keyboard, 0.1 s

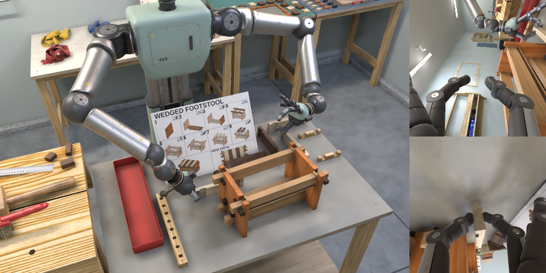R -65 1109 960, 43 86 29, -40 -11 91, 9, tips 0 -14 144, 23 92 138, 0 13 146, -23 90 139. L 253 877 1092, -76 -12 -64, -7 99 -9, 23, tips 0 21 145, 23 -102 129, 0 -20 147, -23 -103 129. Base. Camera 1995, -2 65 76, 100 3 0

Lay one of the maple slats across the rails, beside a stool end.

R> x9 ring 0 -1 1 L> x1
